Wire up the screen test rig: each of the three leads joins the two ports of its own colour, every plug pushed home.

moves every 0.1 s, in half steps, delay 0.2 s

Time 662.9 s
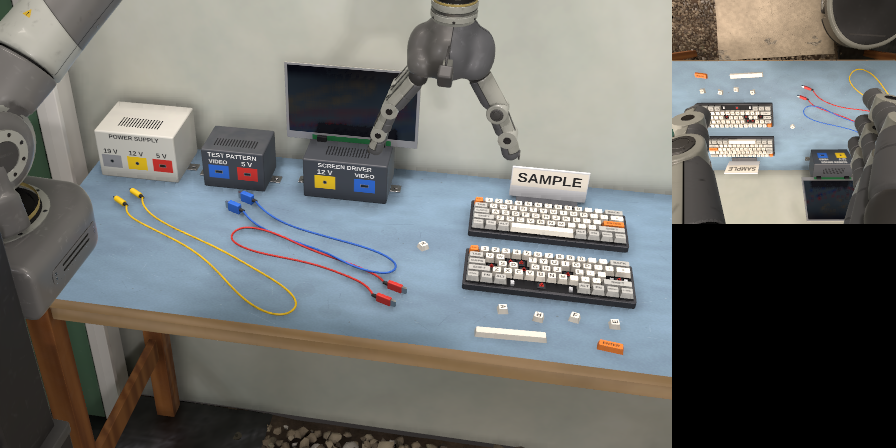C536 R537652515500600500403500524152t500408676i530590678m500590678r470590678e441578541

hold
Ri500503499r500503499
Ri500513494r500513494
Ri500520490r500520490
Ri500528483r500528483
Ri500522485r500522485
Ri500512491r500512491
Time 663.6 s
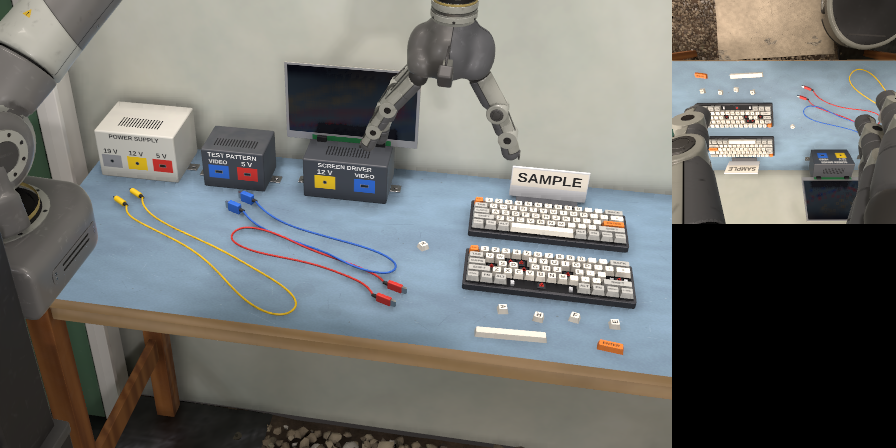C536 R537652515500600500403500524152t500408676i530605671m500590678r470605671e441578541

Ri500506495r500506495
Ri500503497r500503497
Rt500501500m500499500
R492500505t500509500i500502498m500491500r500502498
R482502513t500512500m500488500
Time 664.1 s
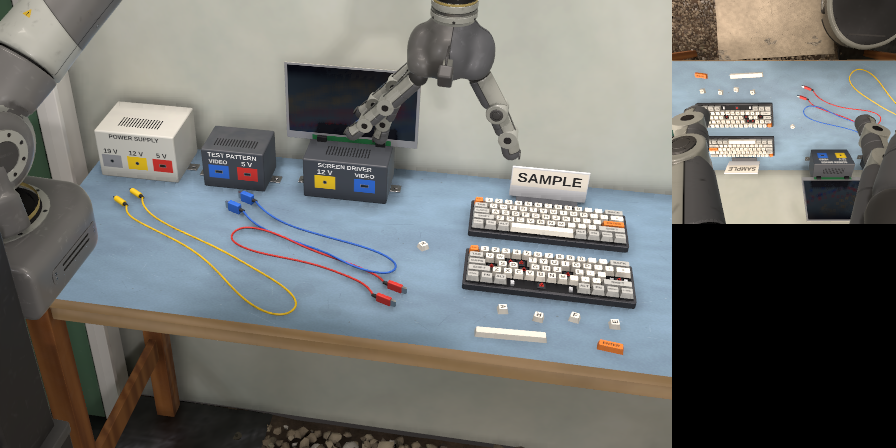C536 R537652515500600500403500524152t500407676i530622659m500590678r470622659e441578541

R481502514t500511500m500489500
Rt500509499m500490499
Rt500507499m500489499
Rt500507499m500489499
